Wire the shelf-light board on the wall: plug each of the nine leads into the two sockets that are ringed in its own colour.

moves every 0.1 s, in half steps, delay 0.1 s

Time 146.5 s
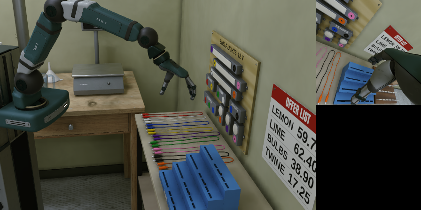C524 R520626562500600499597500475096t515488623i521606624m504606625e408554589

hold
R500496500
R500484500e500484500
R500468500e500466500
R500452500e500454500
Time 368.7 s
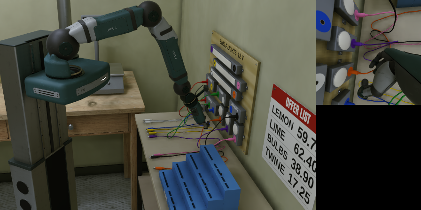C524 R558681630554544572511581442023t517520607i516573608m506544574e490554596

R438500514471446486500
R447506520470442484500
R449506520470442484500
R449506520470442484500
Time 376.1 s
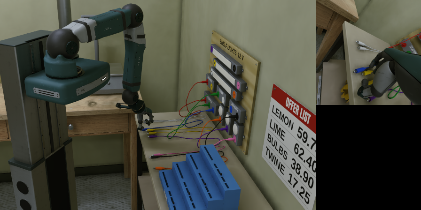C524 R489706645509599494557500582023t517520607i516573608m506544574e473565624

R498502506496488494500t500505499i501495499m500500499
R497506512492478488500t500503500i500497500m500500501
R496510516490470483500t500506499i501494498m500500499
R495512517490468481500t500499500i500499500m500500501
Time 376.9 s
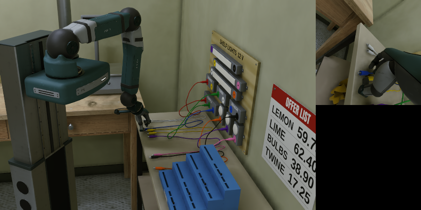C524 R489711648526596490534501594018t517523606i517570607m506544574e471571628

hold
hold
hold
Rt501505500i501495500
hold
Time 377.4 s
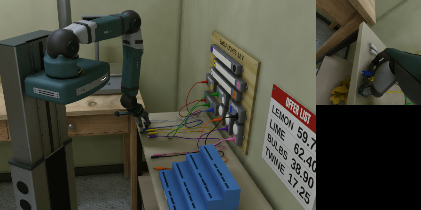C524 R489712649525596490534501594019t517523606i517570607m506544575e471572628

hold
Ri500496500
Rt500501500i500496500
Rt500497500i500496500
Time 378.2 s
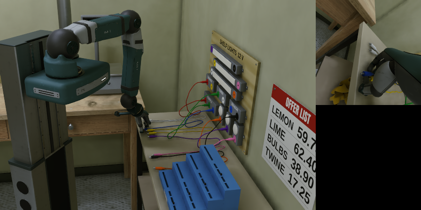C524 R489712649525596490534501594011t517526606i518560608m506544574e471572628

Ri501495500
Ri500495500
Ri500495500
Rt500502500i500499499
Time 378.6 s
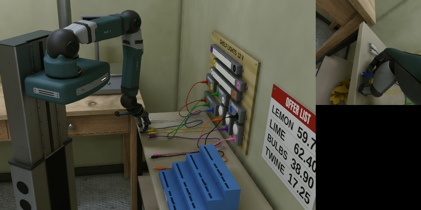C524 R489712649525596490534501594009t517525606i519554608m506544574e471572628

Rt500507498i501496497m500500497
Rt501510497i502493495
Rt501509497i502492495m500500497
Rt501508497i502490495m500500497
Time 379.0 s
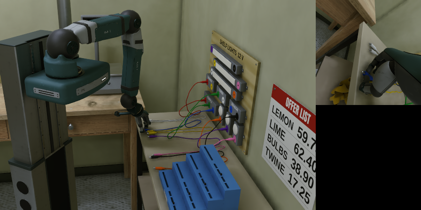C524 R489712649525596490534501594003t518531606i520553608m506544572e471572628

Ri500489494m500500497
R501502498m500500497
Rm500500497
hold
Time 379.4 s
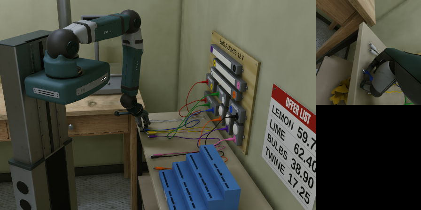C524 R489712649525596490534501594001t519533607i519554609m506544569e471572628

Rm500500497
hold
Rt499505496m500500497
R500500500
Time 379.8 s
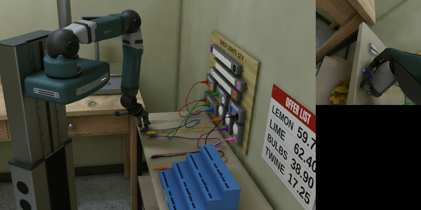C524 R489712649525596490534501594001t519533607i519554609m506544565e471572628

hold
Rm500501499
hold
R500500500
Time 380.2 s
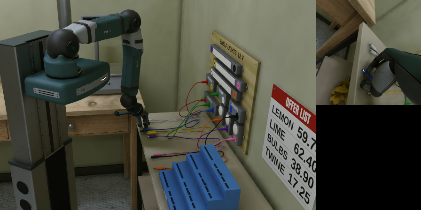C524 R489712649525596490534501594001t519533607i519554609m506544563e471572628

hold
hold
hold
Rt499504498i502490493
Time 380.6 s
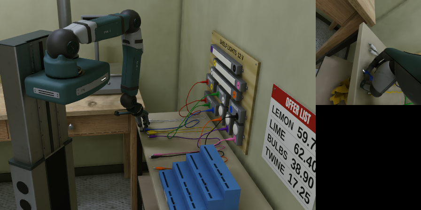C524 R488712649525596490534501594001t519533607i519554609m506545563e471572628

Rt500502498i501495497
Rt500499500i499500500
Rt500497500i498502500
Rt500495500i499505500
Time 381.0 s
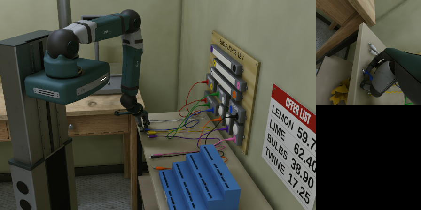C524 R488712649525596490534501594003t518532607i519555609m506545563e471572628

Rt500491501i499512499m500499503
Rt499494501m500500506
Rt499500500i499506499m500500506
Rm500500506
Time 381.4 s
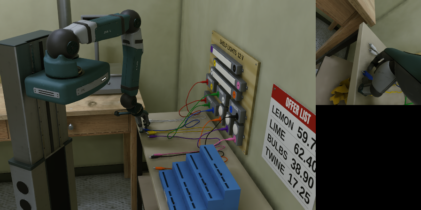C524 R489712649525596490534501594015t518525608i518566608m506544568e471572628

Rt500504499m500499505
Ri500499500m500499504
Rm500500503
hold
hold
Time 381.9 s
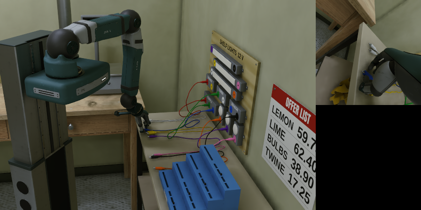C524 R489712649525596490534501594010t518529607i517565608m506544574e471572628

R503500497
R506500496500502500500
R509502495
R509502493500502500500
hold
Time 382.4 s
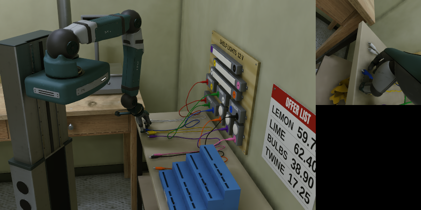C524 R490712648525596490535501594010t518529607i517565608m506544574e472572627

R503500497
hold
hold
Rt500501500i500497500
Rt500504500i501495500
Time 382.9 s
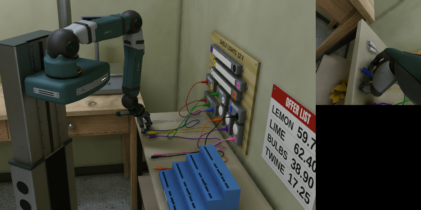C524 R491712647525596489536501593010t518529607i517565608m506544574e472572627

Ri501495500
Rt500504500i501495500
Ri500495500
Rt500502500i500495500
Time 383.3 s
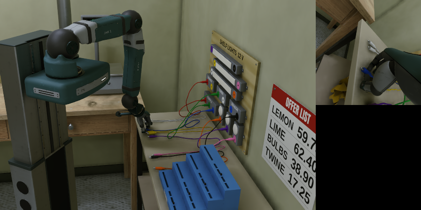C524 R491712647525596489535501593003t518534607i518559608m506544574e472572627

Rt500498499i500499499
Rt501501498i501497497m500500499
Rt501505497i502494496m500500497
Rt501508496i502493496
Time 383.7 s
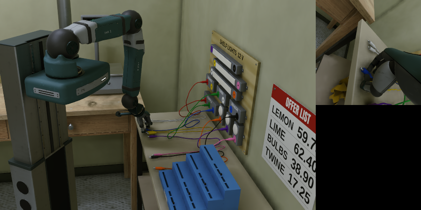C524 R491712647525596489535501593002t518534606i519557607m506544573e472572627

Ri501494497m500500497
Rt500508497i500492496m500500497
Rm500500497
Rm500500497
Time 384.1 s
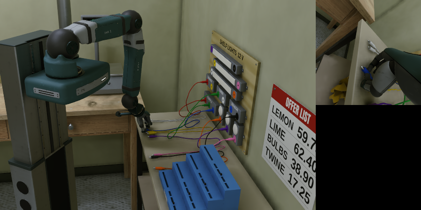C524 R491712648525596489535501593001t518534606i518557608m507544569e472572627

Rm500500497
hold
R500490500504504501500m500500497
R499474502507510505500
R499474508512520513500
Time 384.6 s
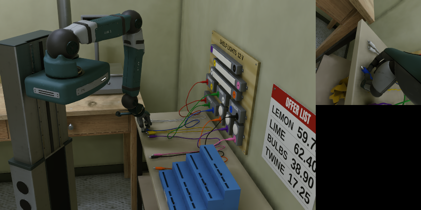C524 R490711648524596490537500593001t518534606i518557608m507544565e472570627

R497488512518532520500m500501498
R498500516522542526500
R498502516524544527500
R497500518526544528500
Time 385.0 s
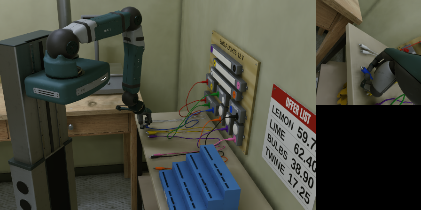C524 R489709651508600499559496581001t518534606i518557608m507545563e472569627

R495500517526546528500
R496502516524544527500
R497504514522540526500
R497508512520534521500
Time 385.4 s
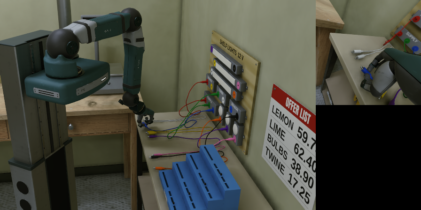C524 R488709655491598517581498558001t518534606i518557608m507545563e472571627

R496512509518526514500
R499514508523528512500
R499512508532534513500i502491495
R500510506538536513500
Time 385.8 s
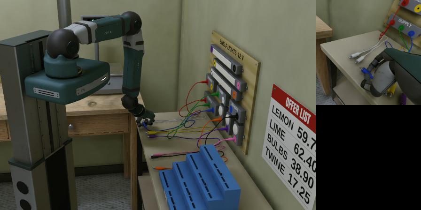C524 R487711658485593534592500539001t518535606i518556608m507545563e472577628

R500510504543536511500
R502510505542530508500
R503508503535522505500
R502506501525514503500
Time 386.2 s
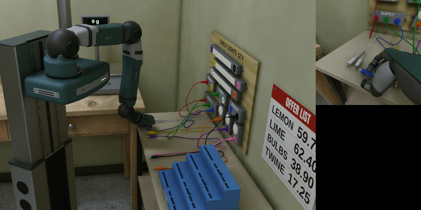C524 R487712660489578562599500517001t518535606i519556607m507545563e472587628

R502504501516508502500
R500504500508504501500
hold
hold
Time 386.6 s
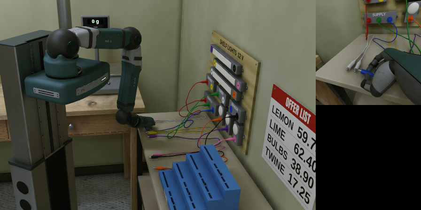C524 R488712661492571570599500511001t518535606i519556607m507545563e472590627

Rt501511495i502489494
Rt502518490i503483489m500500501
Rt503523485i505478484
hold
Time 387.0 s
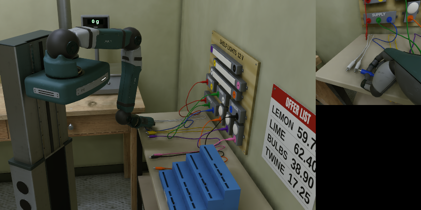C524 R488712661492571570599500511000t518535606i519556608m507545563e472590627

Rt503524485i505478483m500500499
hold
R500500500
R500478500
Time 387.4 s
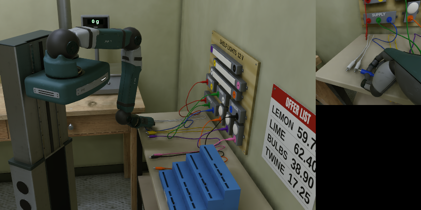C524 R488712661492571570599500511000t518535606i519556608m507545563e472590627

R503454497499502502500
R516436487500508506500
R533430472501518513500
R555436453504530521500
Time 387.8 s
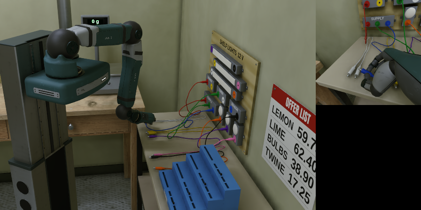C524 R490702659493571570600503507000t518536606i519556608m507545563e474577626

R572446439507540526500
R581450431507546531500
R582450430509548532500
R583450428510548530500
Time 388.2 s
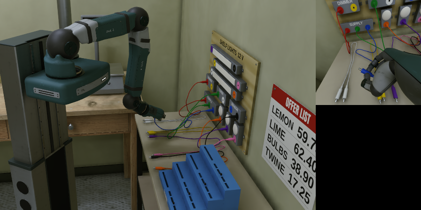C524 R505691647500567575595523479000t518536606i519556608m507545563e482562614

R583452428510548528500
R583452428510548528500
R586450427510548528500
R586450427509548525500
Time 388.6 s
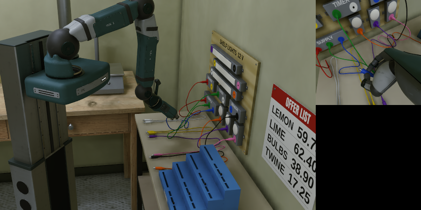C524 R522681633514562577576543451000t518536606i519556608m507545563e485548600

R585450429509548525500
R585452429511548526500
R585450429510548523500
R583452428511546522500
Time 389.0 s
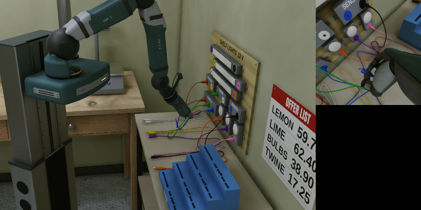C524 R540670619529560574546559434000t518536606i519556608m507545563e485538589

R583454432509544521500
R582466447509536516500
R581480464506528513500
R574496482503516508500
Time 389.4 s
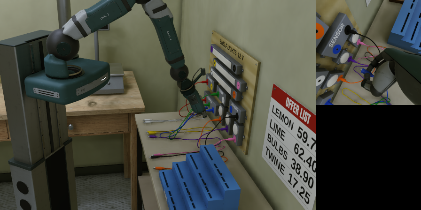C524 R557662608541560568518568429000t518536606i519556608m507545563e486536581

R566506496
R551508503
R533506503
R515504500i505477481
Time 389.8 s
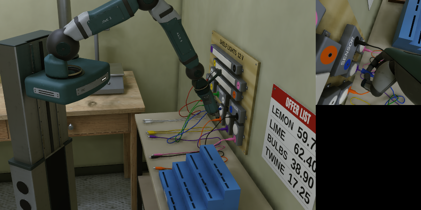C524 R570663607543561567512569429000t518536606i519556608m507545563e490542581

hold
hold
hold
R517506507505506498500
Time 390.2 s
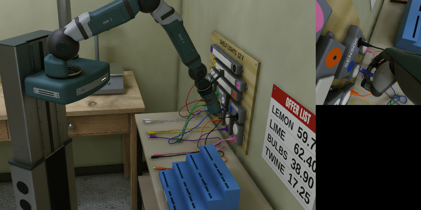C524 R571663607543561567513569429000t518536606i519556608m507545563e490542581

R530512512508512497500
R528510511
R519502506
R512498503
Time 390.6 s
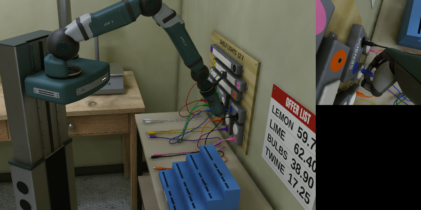C524 R576665609548558566510571431000t518536606i519556608m507545563e492546582

R508500501
R508500501
R508500501
hold
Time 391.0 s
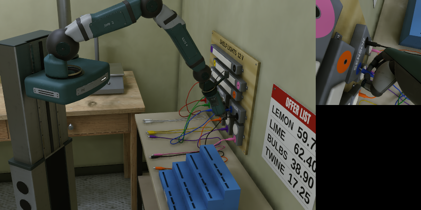C524 R578665610547558566510571431000t517536606i519555608m507545563e492547582

R504498500
hold
hold
hold
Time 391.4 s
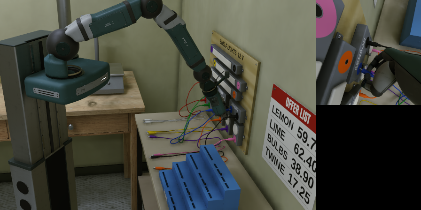C524 R578665610548558566510571431000t517536606i519555608m507545563e492548582

hold
R505496498501500498500
R506494496501500496500t503519488i504480485
R504494495502500494500t503516490i504482487
R504492495502500494500t503514492i503484489
